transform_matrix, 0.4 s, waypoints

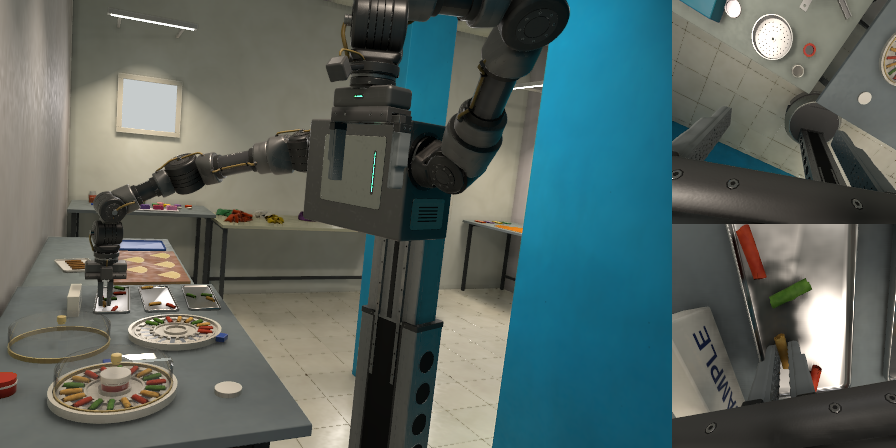R 494 -625 20, 0 -1 -100, -96 26 0, 11. L 488 403 486, 0 0 -100, 0 -100 0, 110. Base. Camera 1010 930 509, -67 -74 -13, -75 66 9
right matrix: -0.264 -0.965 0.003 0.494 -0.965 0.264 -0.005 -0.625 0.004 -0.005 -1.000 0.020; gripper: 0.011
left matrix: 1.000 -0.001 -0.001 0.488 -0.001 -1.000 0.000 0.403 -0.001 0.000 -1.000 0.486; gripper: 0.110
base: 0.000 0.000 0.000

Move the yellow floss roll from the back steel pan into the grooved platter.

right matrix: -0.146 -0.989 0.005 0.492 -0.989 0.146 -0.005 -0.600 0.004 -0.005 -1.000 0.055
left matrix: 1.000 -0.001 -0.001 0.488 -0.001 -1.000 0.000 0.404 -0.001 0.000 -1.000 0.486
base: 0.000 0.000 0.001
